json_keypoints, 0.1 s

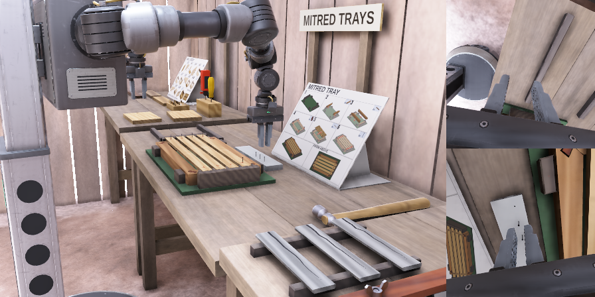R 596 -114 85, 0 0 -100, -99 11 0, 13. L 348 430 187, 0 0 -100, 100 1 0, 35. Base. Camera -176 -1259 434, 46 85 -26, 88 -47 0
{"right": {"points": [596.5, -114.5, 204.7, 612.2, -116.3, 84.6, 579.6, -112.6, 84.7]}, "left": {"points": [348.2, 429.7, 307.1, 375.7, 430.0, 187.1, 320.9, 429.6, 187.0]}, "base": [0.0, 0.0, 0.000]}

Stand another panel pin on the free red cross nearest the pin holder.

{"right": {"points": [598.0, -113.9, 189.5, 614.5, -116.2, 69.5, 581.9, -112.4, 69.5]}, "left": {"points": [348.0, 429.0, 307.2, 375.6, 429.3, 187.3, 320.7, 428.9, 187.2]}}
